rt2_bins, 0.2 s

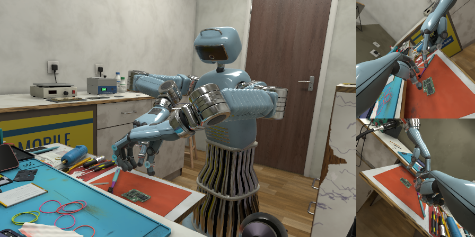R 626 184 74, 5 3 -100, 87 48 6, 0, tips 34 119 85, 32 166 127, 6 62 69, -10 58 63, -22 58 57. L 712 285 86, 2 -5 -100, -43 90 -5, 39, tips 16 -61 127, 25 -117 127, 6 -117 127, -11 -118 122, -28 -120 106. Camera 1018 795 326, -62 -76 -19, -78 62 6

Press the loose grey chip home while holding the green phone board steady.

0 127 128 129 128 128 128 255 128 128 128 128 128 128 128 128 128 128 128 128 128 128 128 128 128 129 128 128 128 162 128 128 128 128 128 128 128 128 128 128 128 128 128 128 128
